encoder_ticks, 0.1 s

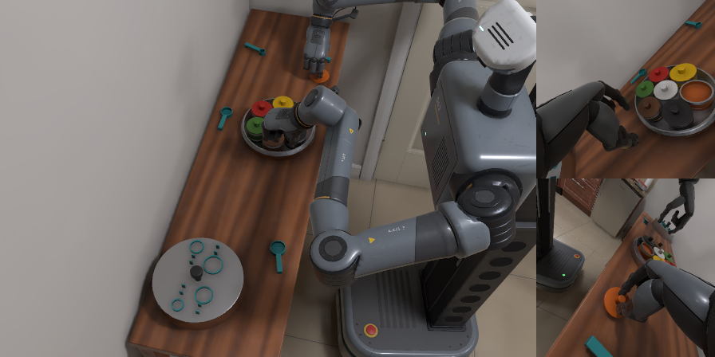R joints -38 79 30 111 118 -75 -76, 356 -452 26, 0 -1 -100, 26 97 0, 3, tips 16 31 123, 24 58 125, 6 44 74, -13 40 66. L joints 73 31 -73 119 42 -84 78, 471 -126 112, 1 0 -100, -91 41 -1, 30, tips 17 -14 123, 26 -77 125, 6 -43 74, -13 -40 66. Torso joints 646. Base. Camera 492 737 1209, 1 -56 -83, -100 -1 0
1616,2944,2390,3314,3391,1192,1178,3,16,31,123,24,58,125,6,44,74,-13,40,66,2879,2400,1219,3403,2521,1096,2932,30,17,-14,123,26,-77,125,6,-43,74,-13,-40,66,646,0,0,2048

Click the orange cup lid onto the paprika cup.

1617,2945,2392,3317,3392,1188,1178,0,19,47,119,24,44,119,6,44,72,-13,40,63,2849,2483,1243,3434,2531,1105,2908,29,17,-15,124,26,-77,125,6,-43,75,-13,-40,66,646,0,0,2048
